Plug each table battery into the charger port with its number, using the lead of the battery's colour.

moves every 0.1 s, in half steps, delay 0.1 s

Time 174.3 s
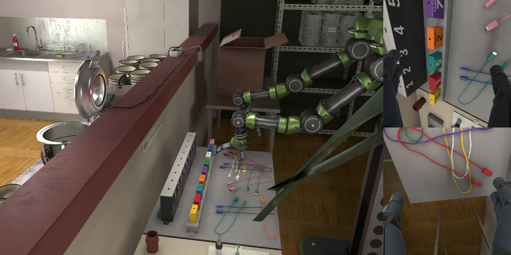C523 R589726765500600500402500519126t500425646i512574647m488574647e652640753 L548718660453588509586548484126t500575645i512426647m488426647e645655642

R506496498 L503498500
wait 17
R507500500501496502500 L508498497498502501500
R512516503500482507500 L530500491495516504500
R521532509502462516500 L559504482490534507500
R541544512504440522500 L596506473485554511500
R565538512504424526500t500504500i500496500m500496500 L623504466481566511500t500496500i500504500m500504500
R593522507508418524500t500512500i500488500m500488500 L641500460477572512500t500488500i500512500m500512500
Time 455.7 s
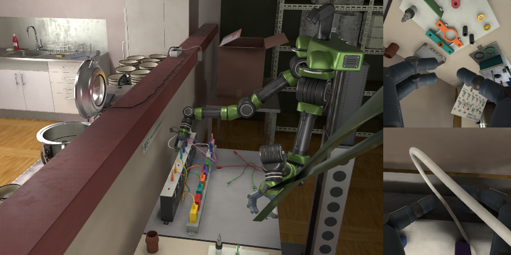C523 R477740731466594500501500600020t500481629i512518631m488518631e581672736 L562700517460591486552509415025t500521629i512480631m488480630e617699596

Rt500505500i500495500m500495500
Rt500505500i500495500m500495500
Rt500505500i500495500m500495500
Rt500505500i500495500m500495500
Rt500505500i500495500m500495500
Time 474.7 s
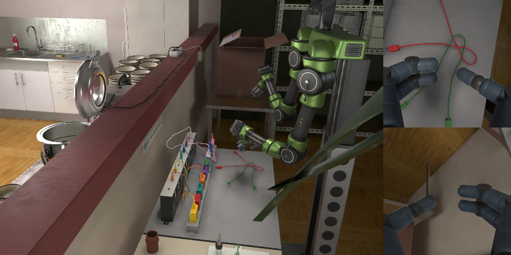C523 R613689842466591525424490435029t500477630i512522631m488522631e641687750 L583731720505584554600496498025t500521629i512480631m488480630e622690627

hold
hold
L505518477493498500500
L511540450481496501500
L518568418470494502500
L521584399462494505500
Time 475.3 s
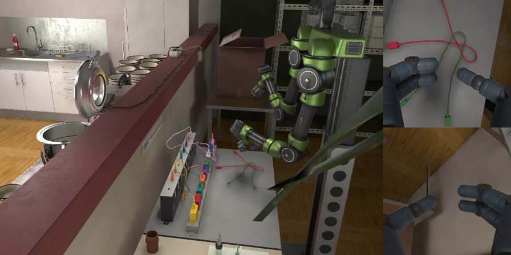C523 R613689842466591525424490435029t500477630i512522631m488522631e641686750 L584735716504587549600496499025t500521629i512480631m488480630e624689625

L521594386457494506500
L522596380453494507500
L523594378452494505500
L524592379451494503500
L521586396455496503500
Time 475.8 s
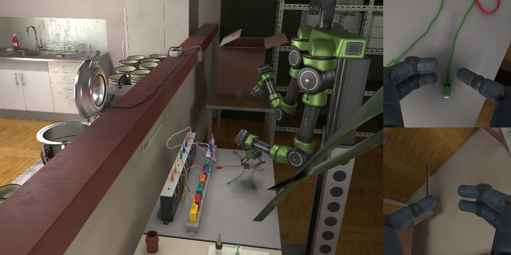C523 R613689842466591525424490435029t500477630i512522631m488522631e641686750 L588752695499597524600500504025t500521629i512480631m488480630e630690619

L514574421462498502500
L508550450
L504526475488500501500
hold
hold
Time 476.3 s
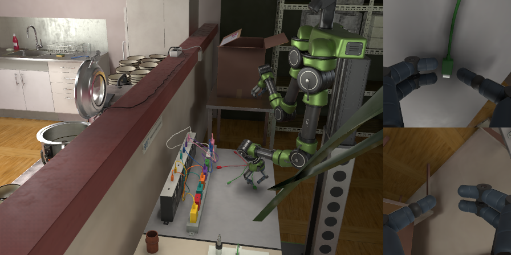C523 R613689842466591525424490435029t500477630i512522631m488522631e641686750 L590766679498600500600502505025t500521629i512480631m488480630e632690617

L503498498
hold
L502504496500502500500
L501516494500506500500
L501526494500508500500
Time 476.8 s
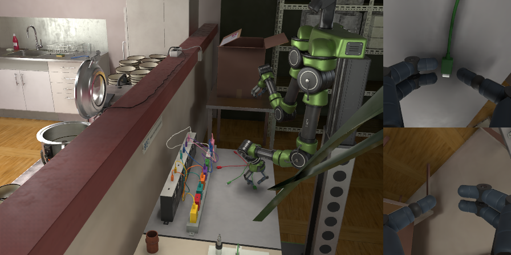C523 R613689842466591525424490435029t500477630i512522631m488522631e641686750 L591767679498600500600502505025t500521629i512480631m488480630e632690617

L501532494
L500528497
L502524499
L502516499
L502510499
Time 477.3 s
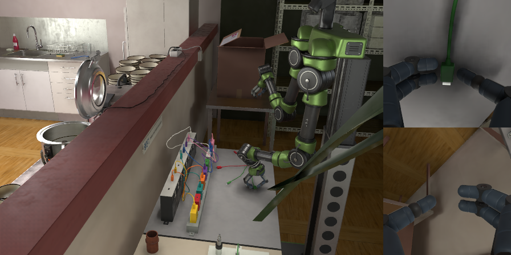C523 R613689842466591525424490435029t500477630i512522631m488522631e641686750 L590773678498600500600502502025t500521629i512480631m488480630e630690618

hold
hold
Lt500496501i500505500m500505501
Lm500505500
Lt500496501i500505500m500505500
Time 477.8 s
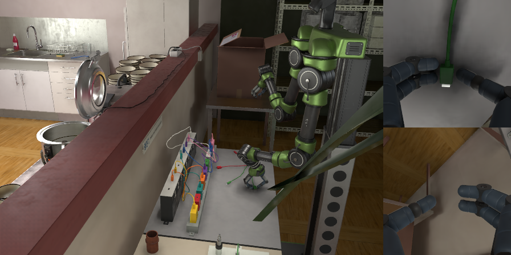C523 R613689842466591525424490435029t500477630i512522631m488522631e641686750 L591773678498600500600502502021t500519629i512482631m488482631e630690618

L500502497t500496501i500505500m500505500
Lt500501501i500506500m500505500
Lt500498499i500503498m500502499
Lt500491495i500506496m500506496
Lt500485490i500510493m500510493
Lt500484490i500511493m500511493
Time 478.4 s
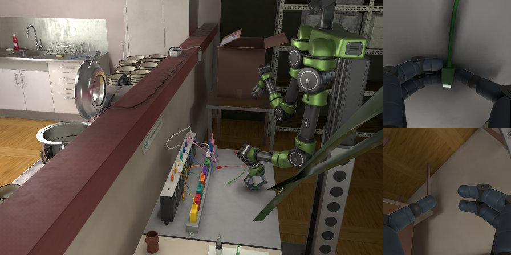C523 R613689842466591525424490435029t500477630i512522631m488522631e641686750 L590773679498600500600502502013t500517628i512486631m488486631e630690618

Lt500487492i500511494m500511494
Lt500491496i500509495m500508496
hold
hold
L500470500502502503500
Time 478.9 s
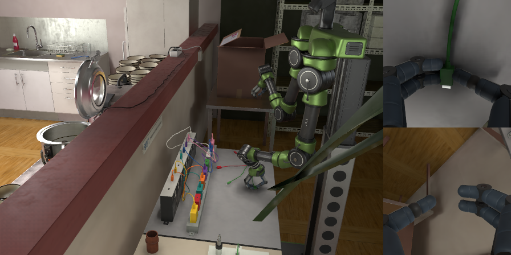C523 R613689842466591525424490435029t500477630i512522631m488522631e641686750 L590773678498600500600502502012t500515627i512486630m488486630e630690618

L498438504507504507500
L488398518517510517500
L479378530528514525500
L470368544535518532500t500489495i500511495m500510495
L463368551537520535500t500488494i500512494m500511494
